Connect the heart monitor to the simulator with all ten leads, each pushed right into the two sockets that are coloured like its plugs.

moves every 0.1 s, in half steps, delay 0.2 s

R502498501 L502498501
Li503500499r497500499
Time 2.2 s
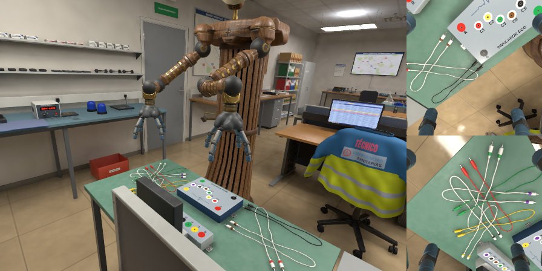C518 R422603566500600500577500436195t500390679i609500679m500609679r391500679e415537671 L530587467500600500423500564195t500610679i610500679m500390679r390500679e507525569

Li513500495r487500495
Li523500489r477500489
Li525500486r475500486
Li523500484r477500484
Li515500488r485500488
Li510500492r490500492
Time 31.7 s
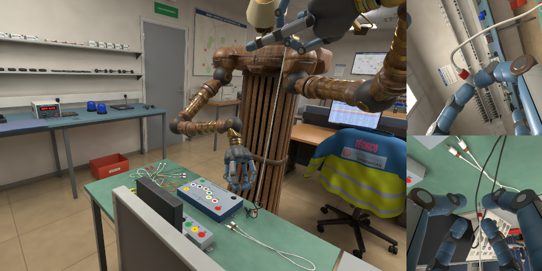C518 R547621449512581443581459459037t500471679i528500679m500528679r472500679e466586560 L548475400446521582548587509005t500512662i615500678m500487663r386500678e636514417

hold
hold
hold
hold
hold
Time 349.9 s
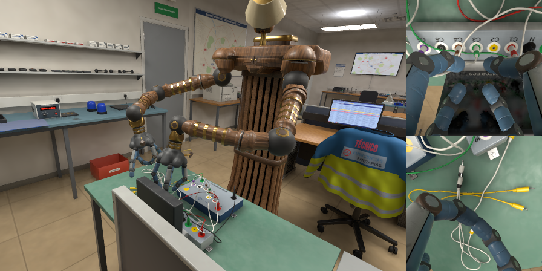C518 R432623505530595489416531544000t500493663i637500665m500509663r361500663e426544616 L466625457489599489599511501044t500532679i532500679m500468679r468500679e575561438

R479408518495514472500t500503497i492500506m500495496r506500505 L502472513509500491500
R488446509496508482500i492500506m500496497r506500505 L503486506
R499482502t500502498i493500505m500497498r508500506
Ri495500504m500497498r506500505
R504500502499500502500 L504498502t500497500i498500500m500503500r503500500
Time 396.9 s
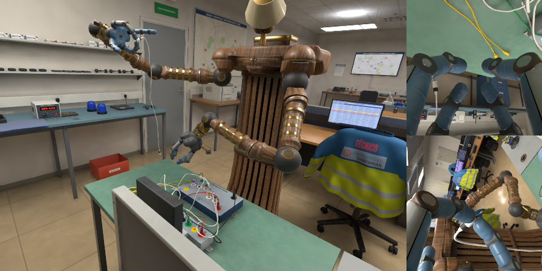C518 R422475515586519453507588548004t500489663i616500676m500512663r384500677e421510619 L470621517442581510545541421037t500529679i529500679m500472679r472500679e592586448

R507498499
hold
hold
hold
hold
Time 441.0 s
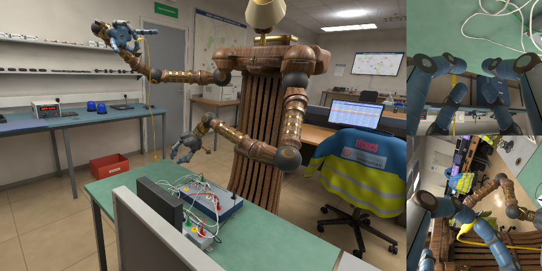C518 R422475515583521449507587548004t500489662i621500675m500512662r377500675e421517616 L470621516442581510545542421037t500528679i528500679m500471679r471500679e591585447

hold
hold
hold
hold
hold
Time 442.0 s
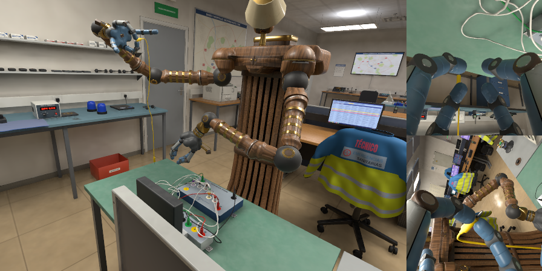C518 R422475515583521449507587548004t500489662i621500675m500512662r377500675e421517616 L470621516442581510545542421037t500528679i528500679m500471679r471500679e591585447

hold
hold
hold
Rm501480484
hold
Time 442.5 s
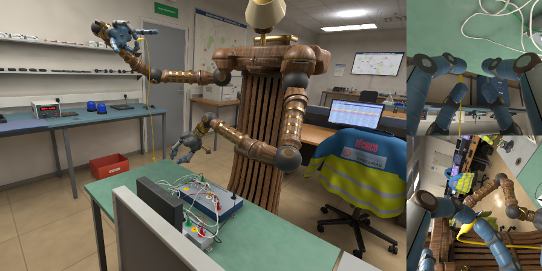C518 R422475515583521449507587548004t500489662i621500675m500512662r377500675e421517616 L470621516442581510545542421037t500528679i528500679m500471679r471500679e591585447

hold
hold
hold
hold
hold
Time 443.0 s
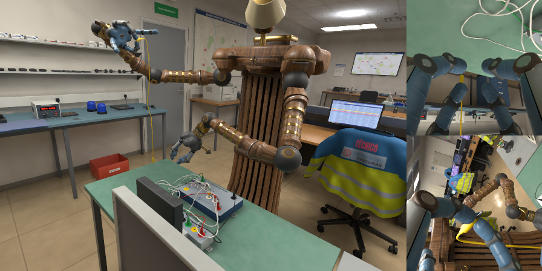C518 R422475515583521449507587548004t500489662i621500675m500512662r377500675e421517616 L470621516442581510545542421037t500528679i528500679m500471679r471500679e591585447

hold
hold
hold
hold
hold
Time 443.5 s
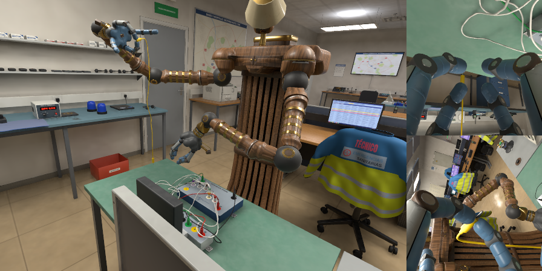C518 R422475515583521449507587548004t500489662i621500675m500512662r377500675e421517616 L470621516442581510545542421037t500528679i528500679m500471679r471500679e591585447

hold
hold
hold
hold
hold
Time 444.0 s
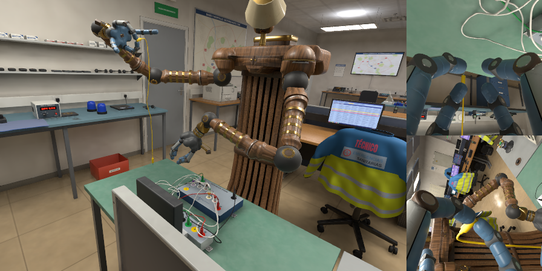C518 R422475515583521449507587548004t500489662i621500675m500512662r377500675e421517616 L470621516442581510545542421037t500528679i528500679m500471679r471500679e591585447

hold
hold
hold
hold
hold
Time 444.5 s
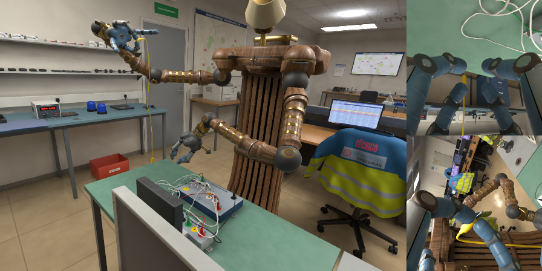C518 R422475515583521449507587548004t500489662i621500675m500512662r377500675e421517616 L470621516442581510545542421037t500528679i528500679m500471679r471500679e591585447

hold
hold
hold
hold
hold
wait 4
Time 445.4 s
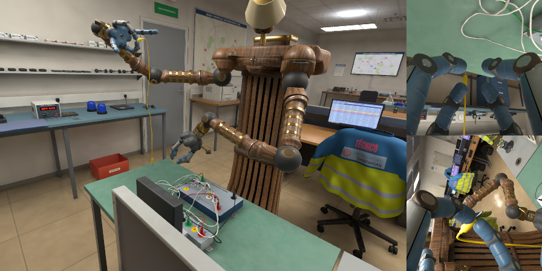C518 R422475515583521449507587548004t500489662i621500675m500512662r377500675e421517616 L470621516442581510545542421037t500528679i528500679m500471679r471500679e591585447

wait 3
L501500503500498500500
L492506519500490500500t500502500i502500500m500498500r498500500
L483514536500480500500
L475520546499474502500t500502500i502500500
L471522553499470502500
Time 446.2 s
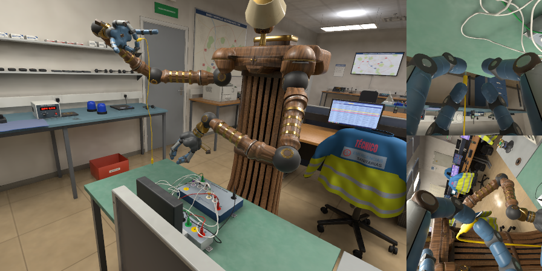C518 R422475515583522449507587548004t500489662i621500675m500512662r377500675e421517616 L469622519442581507549542423039t500529679i529500679m500471679r471500679e587588451

L472524555499468502500
L471524553499468502500e437522570
L465522547499468502500
L458518539499470502500
L455512521499472502500
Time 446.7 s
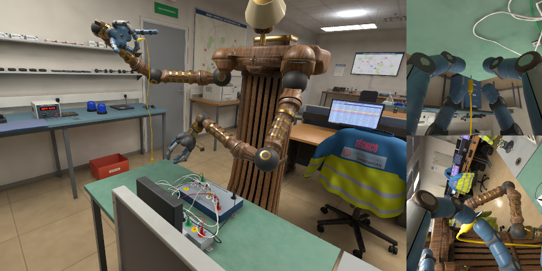C518 R422475515583521449507587548004t500489662i621500675m500512662r377500675e421517616 L460628532442581491568542440041t500531679i531500679m500469679r469500679e571595470

L457504504499476502500
L474500497499486502500
hold
R507496499
L503496499
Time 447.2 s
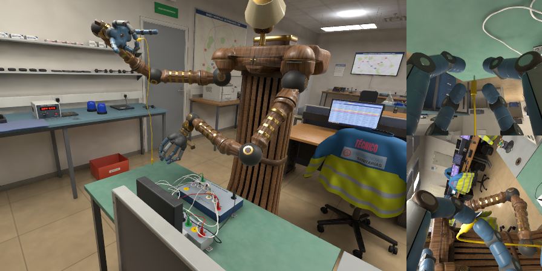C518 R422475515583521449507587548004t500489662i621500675m500512662r377500675e421517616 L450631535446581479579541455041t500531679i531500679m500469679r469500679e562595479

hold
hold
hold
L500500500
hold
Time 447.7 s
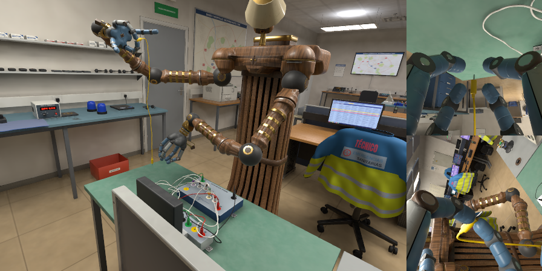C518 R422475515583521449507587548004t500489662i621500675m500512662r377500675e421517616 L450631535445581479579542454041t500531679i531500679m500469679r469500679e562595479

hold
hold
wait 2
L483496493501500498500
L461496483499498497500
L446498478e462470500
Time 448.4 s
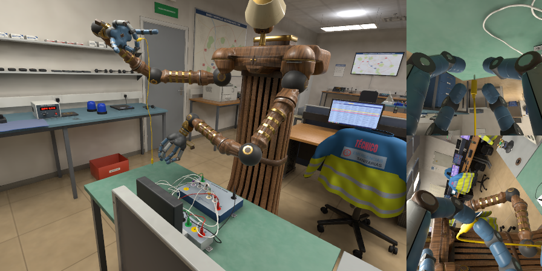C518 R422475515583521449507587548004t500489662i621500675m500512662r377500675e421517616 L449631535445581479579542454041t500531679i531500679m500469679r469500679e560594479

L443500478t500497500i497500500m500503500r503500500
L451496480500502500500t500495500i495500500m500505500r505500500
L466496486t500495500i495500500r505500500
L485496494t500495500i495500500m500505500r505500500
Lt500495500i495500500m500505500r505500500
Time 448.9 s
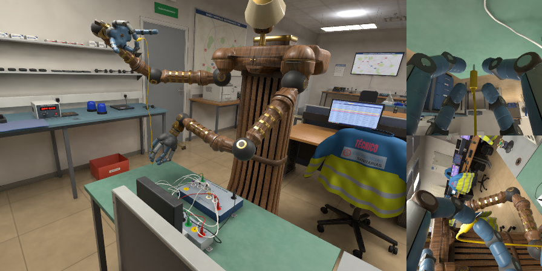C518 R422475515583521449507587548004t500489662i621500675m500512662r377500675e421517616 L435631530447582478580540455035t500527679i528500679m500472679r472500679e552588480

L503498499t500495500i495500500m500505500r505500500
Lt500495500i494500500m500506500r506500500
Lt500495500i494500500m500506500r506500500
Rm502479482 Lt500495500i494500500m500506500r506500500
Lt500495500i494500500m500506500r506500500
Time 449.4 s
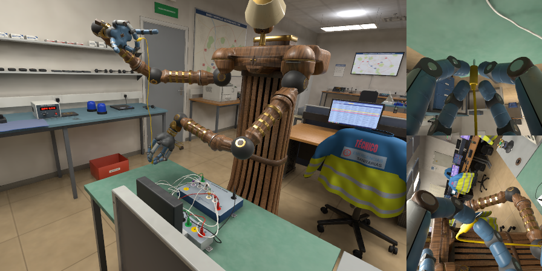C518 R422475515583521449507587548004t500489662i621500675m499512662r377500675e421517616 L433631529446582478580540454021t500520679i521500679m500479679r479500679e552588480

Lt500494499i494500499m500506499r506500499
Lt500494499i494500499m500507499r507500499
Lt500498499i497500498m500503498r503500498
Lt500490494i484500491m500516491r515500491
Lt500481487i472500480m499528480r528500480
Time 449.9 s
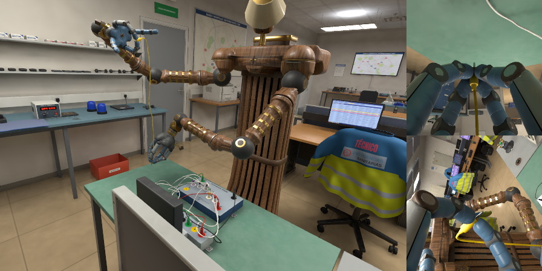C518 R422475515583521449507587548004t500489662i621500675m499512662r377500675e421517616 L433631529446582478579540454009t500514680i515500680m501485680r485500680e552588480

Lt500475483i464500474m499535474r535499474
Li466500474
Lt500477484i466501475r533499476
Lm500533475
L504498500
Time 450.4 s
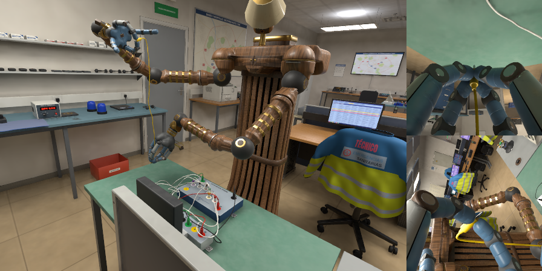C518 R422475515583521449507587548004t500489662i621500675m499512662r377500675e421517616 L433631529446582478579540454005t500512678i513499678m500487678r488501678e552588480

hold
hold
hold
hold
hold
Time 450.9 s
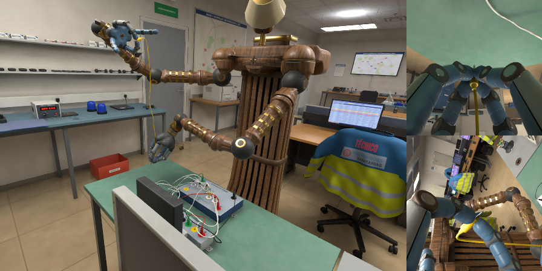C518 R422475515583521449507587548004t500489662i621500675m499512662r377500675e421517616 L434631529446582478579540454005t500512678i513500678m500487678r488501678e552588480

hold
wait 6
R516536491e502528501 L528492481500508496500
R528572479e505554507 L554486463501516489500
R531588472e508566507 L571484450503522486500
R531588472e510566503 L579484443502524483500
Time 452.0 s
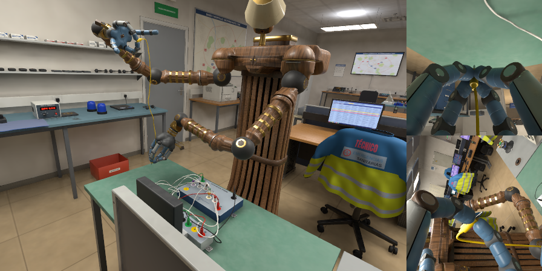C518 R424480513583521449507587548004t500489662i621500675m499512662r377500675e421523618 L437630527448583480579538451005t500512678i513500678m500487678r488501678e557589475

R531590476e511566501 L584482438502526483500
R530590478e513564498 L585482439502528480500e558486436
R529590475e514562496 L584482441502528480500i466502474m500533476e556482439
R529590475e515558494 L584484441502526480500e556480444
R529590475e516558495 L585486439502526480500e555480448
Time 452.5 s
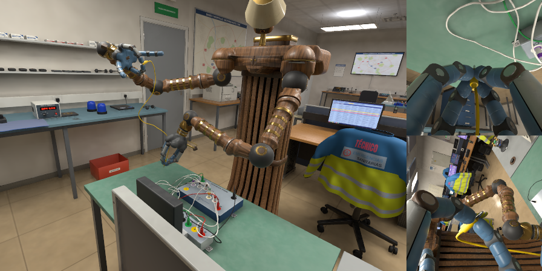C518 R432505506583521449507588548004t500489662i621500675m499512662r377500675e425541619 L459626512457590493569528434005t500512678i513500678m500487678r488501678e574588458

R530588473e517556493 L585492439502528480500e555478453
R530588473e518554492 L578514444503528479500e553484461
R530590473e521552491 L569540453502526480500e549490472
R529590475e521550491 L548564467501518485500r532498477
R529590475e522550489 L526576482501510489500
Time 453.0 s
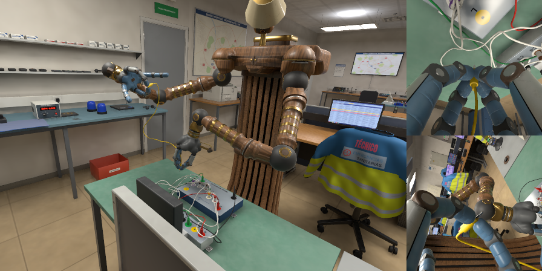C518 R439530499583521449507588548004t500489662i621500675m499512662r377500675e430556618 L480627497472596504555519419005t500512678i513500678m501487678r488501678e591584446

R529590475e523548487 L513568493
R529588475e523544487 L505550498
R531588476e524542486 L504526500
R532588474e525542484 Li466500474m499534475r533500475
R530590473e526540482
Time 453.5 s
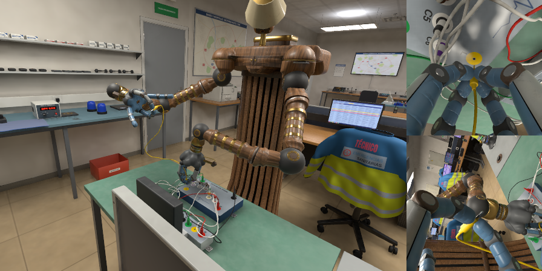C518 R446555492584521449507588548004t500489662i621500675m499512662r377500675e437570616 L485644494478597506550517415005t500512678i513500678m501487678r488500678e596588448

R530588473e526538482
R529582477e523532483
R524570481e518526484
R515540490e510514490
R506512497
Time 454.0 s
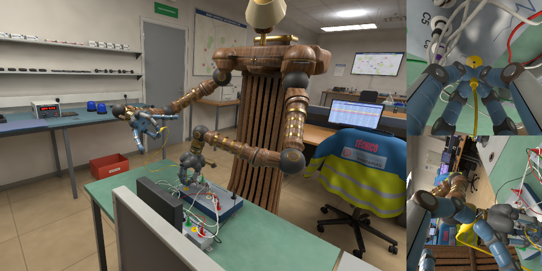C518 R454579485584521449507588548004t500489662i621500675m499512662r377500675e443580612 L486644494478597506550517415005t500512678i513499678m500487678r488501678e596588448

hold
hold
hold
hold
R502496501
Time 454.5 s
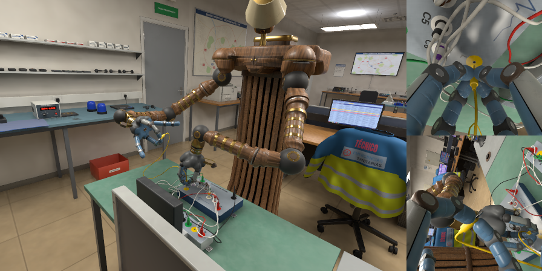C518 R455583484583521449507587548004t500489662i621500675m499512662r377500675e444581612 L486644494478597506550517415005t500512678i513499678m500487678r488501678e596588448

hold
R503498499
hold
hold
hold
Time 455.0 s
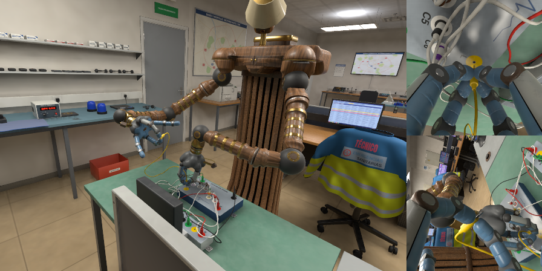C518 R454583484583521449507587548004t500489662i621500675m499512662r377500675e444581612 L486644494478597506550517415005t500512678i513499678m500487678r488501678e596588448

hold
hold
hold
hold
hold
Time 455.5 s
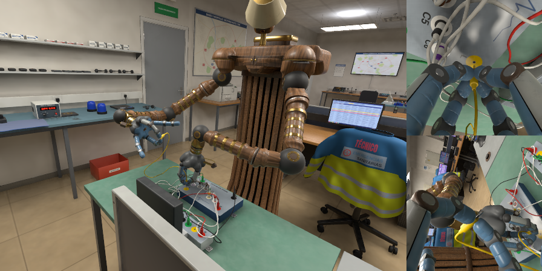C518 R454583484583521449507587548004t500489662i621500675m499512662r377500675e444581612 L486644494478597506550517415005t500512678i513499678m500487678r488501678e596588448

L500504500500502500500
L500510500501502498500
L502510501
L502508501
L502508501
L504508500
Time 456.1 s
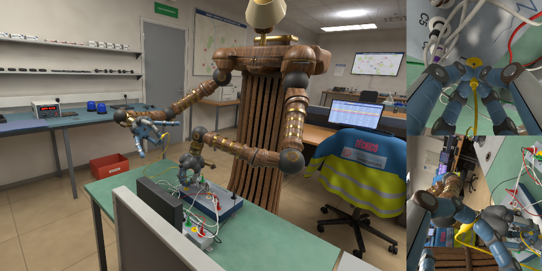C518 R454583484583521449507587548004t500489662i621500675m499512662r377500675e444581612 L485646494479598507550517415005t500512678i513499678m500487678r488501678e596588449

L504512500
R502498501 L502514501
L502518501
L502518501
Rt499513488m503479482 L502522501
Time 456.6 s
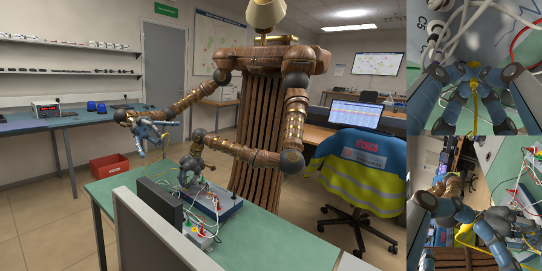C518 R454583484583521449507587548004t500489662i621500675m499512662r377500675e444581612 L485648494479598507550517415005t500512678i513499678m500487678r488501678e596589449

L502522501
L502516501
hold
hold
hold
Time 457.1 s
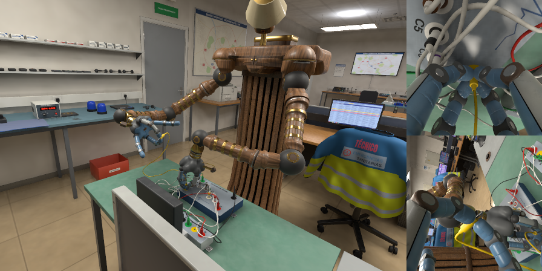C518 R455583484583521449507587548004t500489662i621500675m499512662r377500675e444581612 L485650494479597507549517415005t500512678i513499678m500487678r488500678e597590450

hold
Lt500481487i470501478m500530478r530500479
L502514501t500492493i485501489m500515489r515500489
L502512501t500506499i503501498m500497498r496500498
L502508501t500510501i510501501m500490501r490500501
L502504501t500511502i511501502m500489502r488499502
L502496501t500510503i511501503m500490503r490499503
L504482500t500510504i510501503m500496501r496500501
